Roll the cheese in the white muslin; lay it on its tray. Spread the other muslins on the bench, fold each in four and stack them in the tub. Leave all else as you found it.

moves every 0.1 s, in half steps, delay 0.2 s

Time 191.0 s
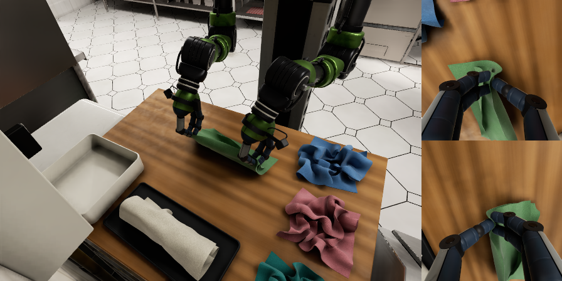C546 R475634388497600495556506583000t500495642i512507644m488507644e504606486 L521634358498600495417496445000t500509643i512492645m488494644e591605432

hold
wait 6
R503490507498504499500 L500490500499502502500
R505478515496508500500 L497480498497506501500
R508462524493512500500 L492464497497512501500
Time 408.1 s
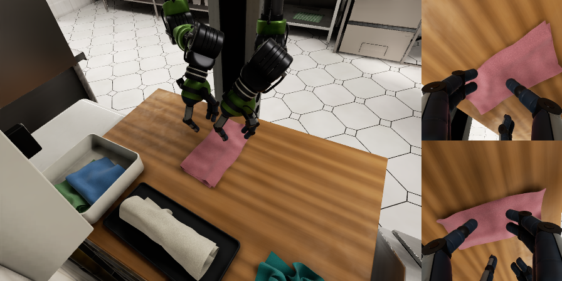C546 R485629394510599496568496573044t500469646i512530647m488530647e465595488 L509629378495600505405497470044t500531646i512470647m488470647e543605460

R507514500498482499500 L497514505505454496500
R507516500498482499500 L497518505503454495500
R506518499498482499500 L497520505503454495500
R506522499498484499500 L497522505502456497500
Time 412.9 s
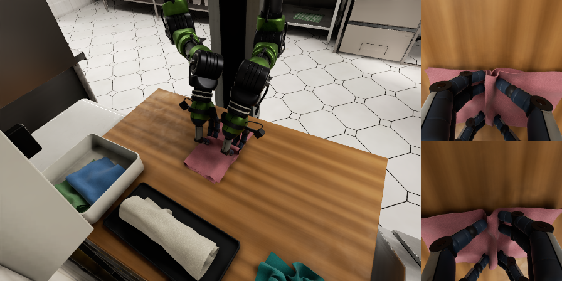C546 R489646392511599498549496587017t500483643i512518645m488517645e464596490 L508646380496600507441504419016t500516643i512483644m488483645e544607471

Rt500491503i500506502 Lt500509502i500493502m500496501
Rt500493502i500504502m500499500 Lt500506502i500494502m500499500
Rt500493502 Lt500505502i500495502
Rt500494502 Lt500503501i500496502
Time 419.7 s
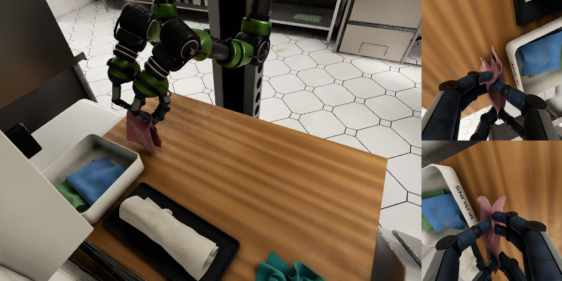C546 R433614399493599488568513572000t500492641i512510644m488509644e450600496 L449614384475597498418478448000t500507641i512493643m488490645e527602454

hold
hold
hold
hold
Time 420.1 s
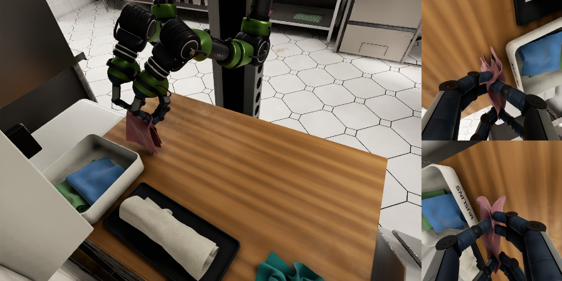C546 R433614398493599488568513572000t500492641i512510644m488509644e449600495 L449614384475597498418478448000t500507641i512493643m488490645e527602454

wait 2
R499500502 L499498502
R496502500499502502500 L494502498
R487506494 L487504494499502502500
R476510489499504502500 L477510488498504503500
R468514484501506503500 L467512481497506505500
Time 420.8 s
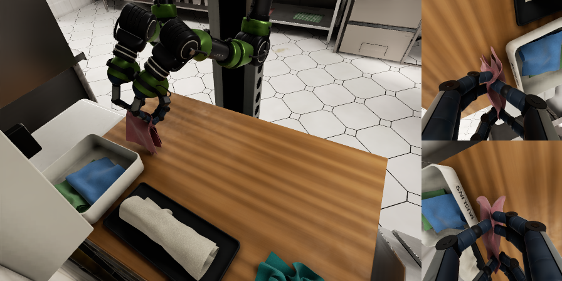C546 R433614398493599488568513572000t500492641i512510644m488509644e449600495 L449615384475597498418478448000t500507641i512493643m488490645e527602454

R459516479500506504500 L459516476497506505500
R455518474500506504500 L455516471497506505500
R453518470500506504500 L454518468497504505500
R454516468 L453514465497502505500
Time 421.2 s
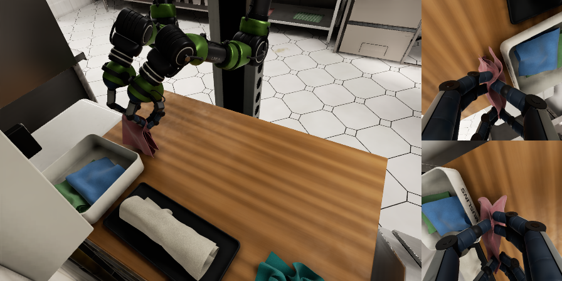C546 R429616396492599488570514570000t500492641i512510644m488509644e448599494 L444617381473596498417476450000t500507641i512493643m488490645e525601452

R453514465499504502500 L454514464497500505500
R454514464499504502500 L456510462
R454510461 L457510460497500505500
R454510461501502503500 L457508460m500517492
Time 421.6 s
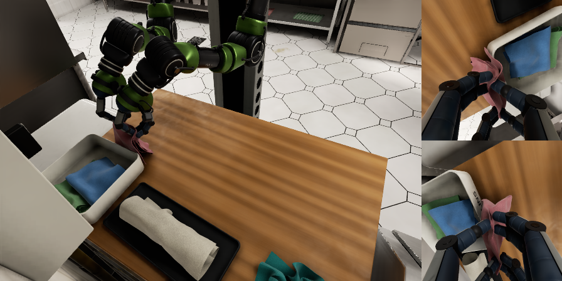C546 R421619390490599489571515568000t500492642i512510644m488509644e446597490 L437619375471596497416473452000t500507641i512493643m488490645e521599448

R455508459501502503500 L458510459
R458508459 L459508457
R456508457 L457508456i500514494
R458508459 L459506457501498503500
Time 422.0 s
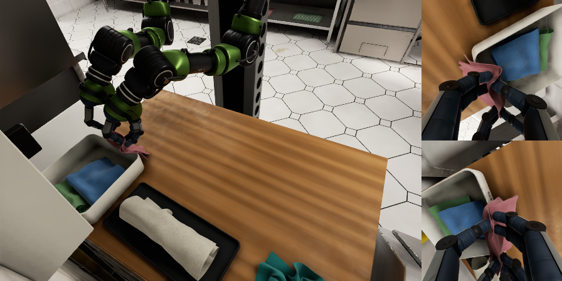C546 R414621384489599489572516568000t500492641i512510644m488509644e444594484 L430621369470595496417472452000t500507641i512493643m488490645e516595443

R458508459499500502500 L459506457
R458508459 L459506457
R459508460 L460506458499500502500
R463506462 L464506460
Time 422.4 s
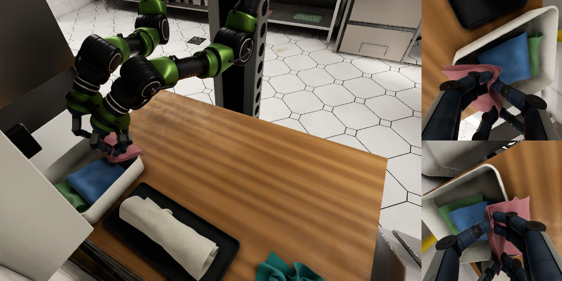C546 R407623377488599489572516567000t500492641i512510644m488509644e441590478 L423623362469595496417471452000t500507641i512493644m488490645e511590437

R467504470 L471504467
R476504478 L478502474
L488500485
R493498496
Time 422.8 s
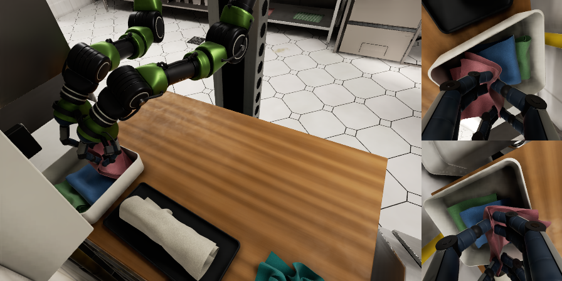C546 R401624370488599489572516567000t500492641i512510644m488509644e438585472 L417625355469595496417471452000t500507641i512493644m488490645e506584431

hold
hold
hold
hold
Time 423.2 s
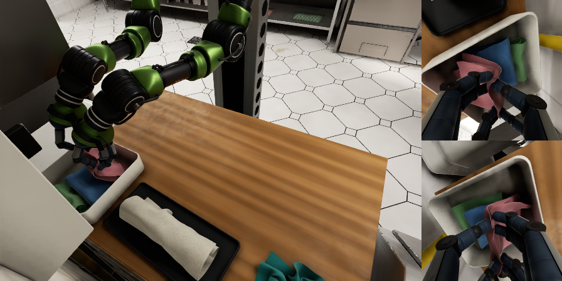C546 R399625368488599489572516567000t500492641i512510644m488509644e437584471 L416625353469595496417471452000t500507641i512493644m488490645e504582430

hold
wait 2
R498498499 L498496499
R496498495499500502500 L496498495
R493498488 L493496488499498502500
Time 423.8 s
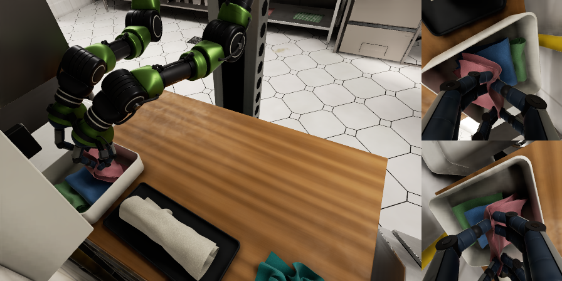C546 R399625368488599489572516567000t500492641i512510644m488509644e437583471 L415625353468595496417470452000t500507641i512493644m488490645e504582430

R489498484498500503500 L491496485
R484498480500498504500 L489496481498498503500
R484496478 L487496480
R484496478498498503500 L488496478498498503500
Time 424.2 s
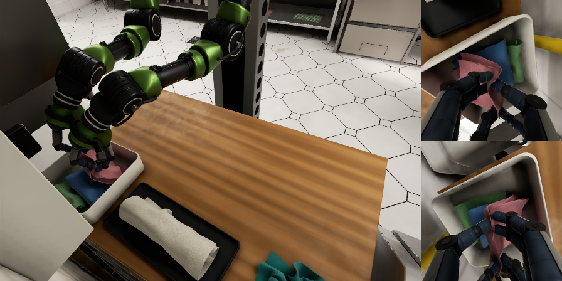C546 R398625366487598488572518567000t500492642i512510644m488509644e437582469 L414625351468595495418470451000t500507641i512493644m488490645e503581428

R485496479498498503500 L489496481
R487496482 L492496483498498503500
R489498488 L491496487
R494498494499500502500
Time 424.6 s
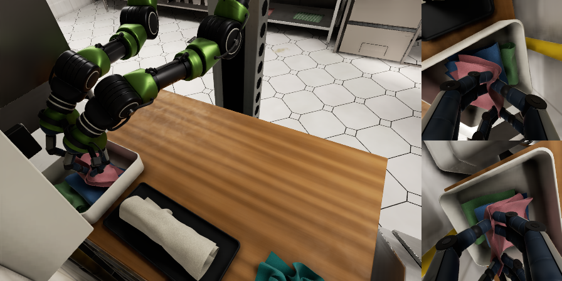C546 R396624362485598488571519568000t500492642i512510644m488509644e435579466 L412625347467594494419468451000t500507641i512493644m488490645e502578426

hold
L502496501
R501498503
hold
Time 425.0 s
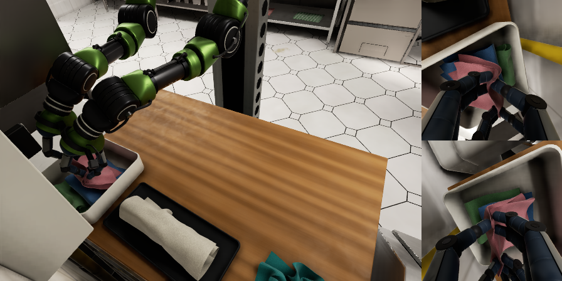C546 R395624360485598487570520568000t500492642i512510644m488509644e435577464 L411625346466594494419467451000t500507641i512493644m488490645e501576424

hold
R497502501499500502500 L500500500
R495504497 L498504496
R493510493500500504500 L494508491499498502500
R490514489500498504500 L491514487500498504500
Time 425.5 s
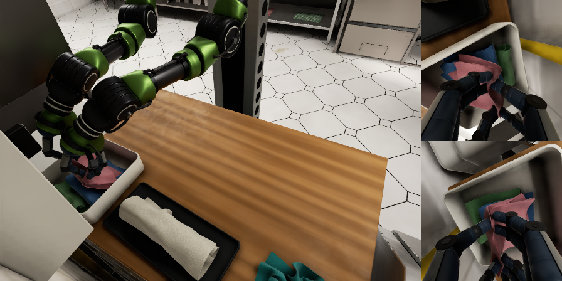C546 R394624360484598487570520568000t500492642i512510644m488509644e435577464 L411625346466594494419467451000t500507641i512493644m488490645e501576424

R488520485500498504500 L490518486
R486522484501498506500 L491522485501496506500
R486524484501498506500 L490524486501496506500
R488528485501498506500 L493528488501496506500
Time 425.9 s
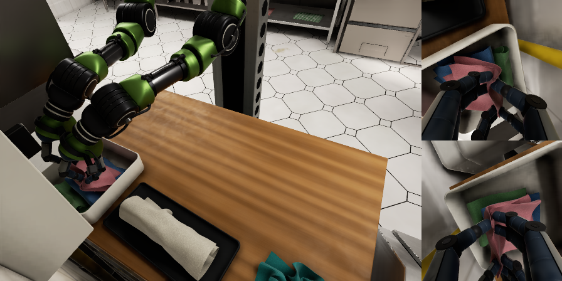C546 R393627358482598487569522569000t500492642i512510644m488509644e434575463 L409627343465593493420466450000t500507641i512493644m488490645e499573423

R489526488501498506500 L494526491500496504500
R491526492 L495526492500496504500
R493520496501498503500 L498520496
R496516500 L499516497
